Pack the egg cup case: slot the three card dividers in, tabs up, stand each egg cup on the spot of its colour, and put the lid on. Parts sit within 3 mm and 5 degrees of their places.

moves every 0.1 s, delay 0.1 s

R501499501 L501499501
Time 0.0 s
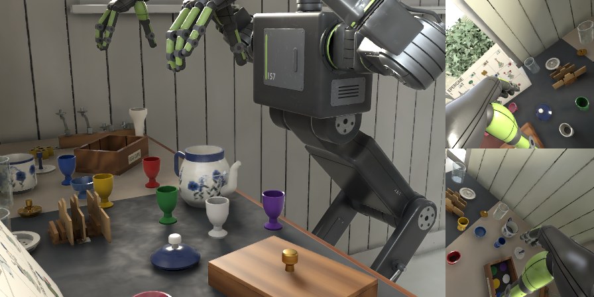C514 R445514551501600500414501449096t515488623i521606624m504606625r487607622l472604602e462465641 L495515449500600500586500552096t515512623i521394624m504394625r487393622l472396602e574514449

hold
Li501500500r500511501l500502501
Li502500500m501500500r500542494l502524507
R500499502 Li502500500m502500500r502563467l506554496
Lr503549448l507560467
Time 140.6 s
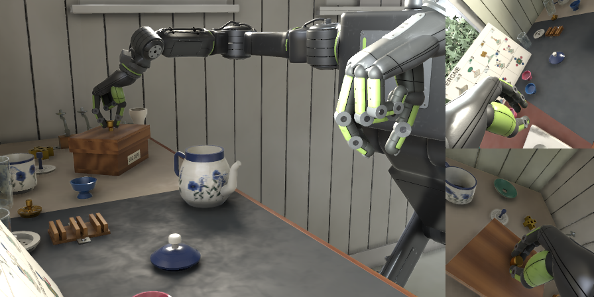C514 R427564569500600499402500518012t516531624i524558625m506558625r490543556l478541551e509516617 L543533384500600500600500496013t515467625i524440625m506439626r490460566l479461560e636512392

R502502500
hold
hold
R501500500t501510497i498495498m500496498
Rt500499500i500499500m500499500
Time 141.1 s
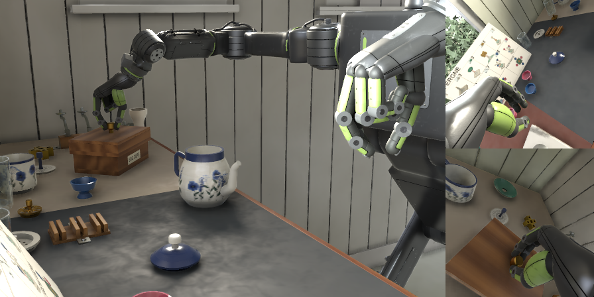C514 R427565569499600500402499518013t516530624i524559625m506559625r490543556l478541551e509516617 L544533384500600500600500496013t515467625i524440625m506439626r490460566l479461560e636512392

Rt500498500i500502500m500502500
Rt500496500i500504500m500504500
Rt500491500i501511500m500513500r500499502l500499502
Ri500512500m500513500r500496503l501497503
Rt500497500i499508500m500507500r500499505l501498505
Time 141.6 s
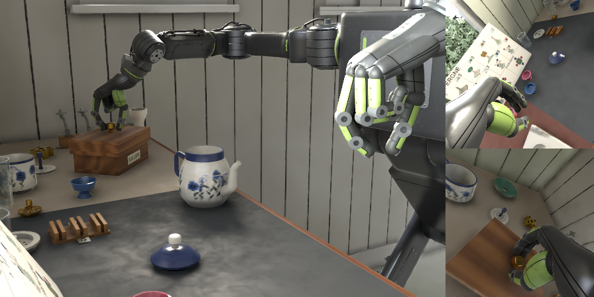C514 R427565569499600500402499518029t516523624i525567625m506568625r490542557l478541552e509516617 L543533384500600500600500496013t515467625i524440625m506439626r490460566l479461560e636512392

Ri499502500r500499503
R501494500r500501505
R501486500l500500502
R501477500
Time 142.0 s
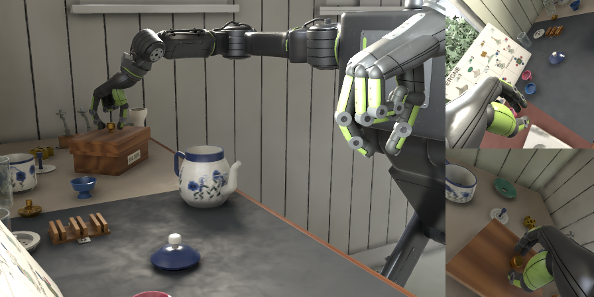C514 R427564569499600500402499518035t516522624i524571625m506572625r490541563l479539556e509516617 L543533384500600500600500496013t515467625i524440625m506439626r490460566l479461560e636512392

R502469501t499500500r500500502l500500502
R502463501
R502461500r500499501l500500502
R501465499r500499501
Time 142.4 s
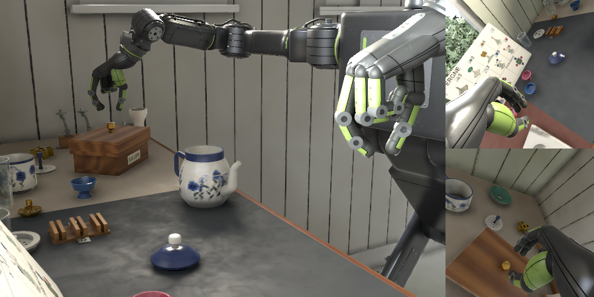C514 R427551569499600500402499518034t515522624i524571625m506572625r490541565l478539559e509515616 L543533384500600500600500496013t515467625i524440625m506439626r490460566l479461560e636512392

R501471500
R502481501l501500500
R502491500
R501497500
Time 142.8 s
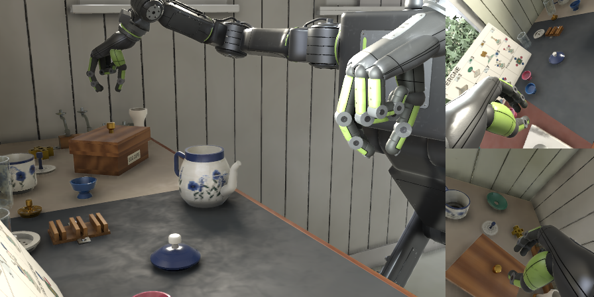C514 R428540569499600500402499518034t515522624i524571625m506572625r490540566l479539560e507514614 L543533384500600500600500496013t515467625i524440625m506439626r490460566l479461560e636512392

hold
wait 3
R501500501
hold
hold
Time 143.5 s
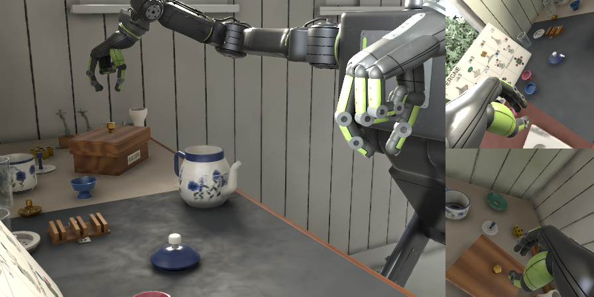C514 R427541569499600501402499518034t515522624i524571625m506572625r490540566l479539560e507514614 L543533384500600500600500496013t515467625i524440625m506439626r490460566l479461560e636512392

hold
hold
hold
hold
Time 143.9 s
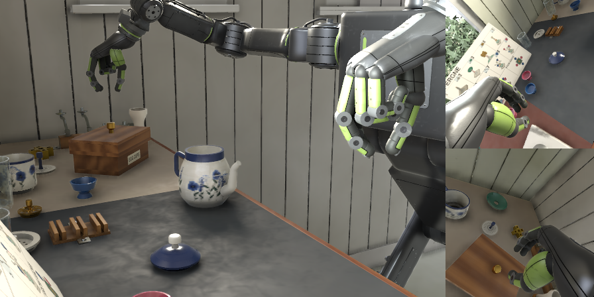C514 R427541569499600501402499518034t515522624i524571625m506572625r490540566l479539560e507514614 L543533384500600500600500496013t515467625i524440625m506439626r490460566l479461560e636512392

hold
hold
hold
hold
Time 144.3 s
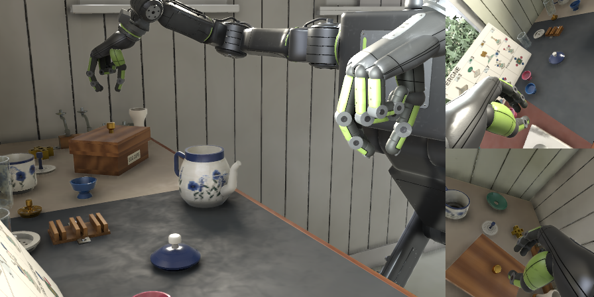C514 R427541569499600501402499518034t515522624i524571625m506572625r490540566l479539560e507514614 L543533384500600500600500496013t515467625i524440625m506439626r490460566l479461560e636512392

done
